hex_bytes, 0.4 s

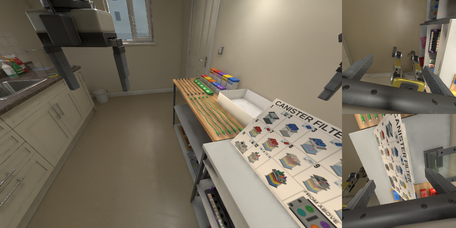R 485 139 298, 2 100 2, 98 -2 21, 110. L -159 93 244, 0 100 0, 100 0 -6, 110. Base. Head 3 35. Camera 510, 0 58 81, 100 0 0

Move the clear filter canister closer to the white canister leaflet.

7C280F8668307C47E9000800800800800800800000800800800800800
